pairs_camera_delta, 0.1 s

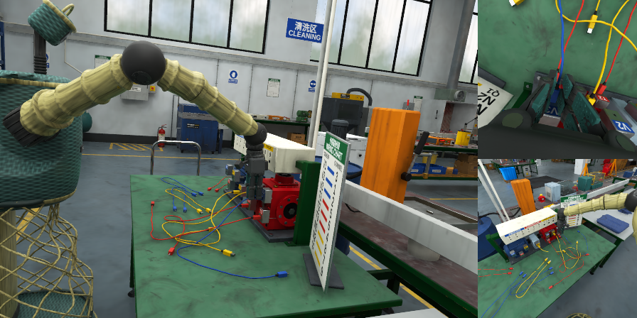R 57 134 1286, -1 98 22, -30 -21 93, 13. Base. Camera 533, 10 -98 -18

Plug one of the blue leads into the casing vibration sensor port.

position x=-1 y=-1 z=+0 grip=+23 | base forward=+0 left=+0 turn_left=+0.0
